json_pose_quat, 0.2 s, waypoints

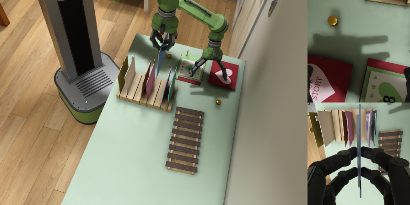R 638 71 382, 0 -1 -100, 79 61 -1, 0, tips 18 -6 145, 18 8 145, -18 8 146, -18 -7 146. L 722 321 81, 38 -34 -86, -66 -75 0, 126, tips 18 83 142, 18 -83 142, -18 -82 142, -18 83 141. Base. Camera 1207 -453 1219, -39 35 -85, 60 80 6
{"right": {"position": [0.638, 0.071, 0.382], "rotation": [0.000, -0.442, -0.897, 0.003], "gripper": 0.000, "thumb": [0.018, -0.006, 0.145], "index": [0.018, 0.008, 0.145], "middle": [-0.018, 0.008, 0.146], "ring": [-0.018, -0.007, 0.146]}, "left": {"position": [0.722, 0.321, 0.081], "rotation": [0.094, 0.902, -0.343, 0.244], "gripper": 0.126, "thumb": [0.018, 0.083, 0.142], "index": [0.018, -0.083, 0.142], "middle": [-0.018, -0.082, 0.142], "ring": [-0.018, 0.083, 0.141]}, "base": [0.000, 0.000, 0.000]}

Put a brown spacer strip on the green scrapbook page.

{"right": {"position": [0.641, 0.067, 0.381], "rotation": [-0.004, -0.442, -0.897, 0.000], "thumb": [0.018, 0.016, 0.132], "index": [0.018, -0.024, 0.124], "middle": [-0.018, -0.025, 0.124], "ring": [-0.018, 0.026, 0.124]}, "left": {"position": [0.724, 0.318, 0.080], "rotation": [0.090, 0.902, -0.346, 0.242], "thumb": [0.018, 0.084, 0.141], "index": [0.018, -0.083, 0.141], "middle": [-0.018, -0.083, 0.142], "ring": [-0.018, 0.084, 0.141]}, "base": [0.045, -0.050, -0.023]}
